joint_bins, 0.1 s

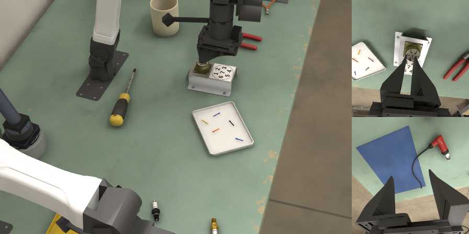R joints 0 24 76 80 89 3, 398 -293 917, 1 2 -100, 5 100 2, 75. L joints -12 13 100 69 90 -10, 328 364 880, -3 -1 -100, -4 100 -1, 16. Camera 739 -694 1880, -29 62 -73, 93 37 -6

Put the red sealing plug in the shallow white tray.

128 128 128 128 128 128 255 128 127 130 126 128 128 54
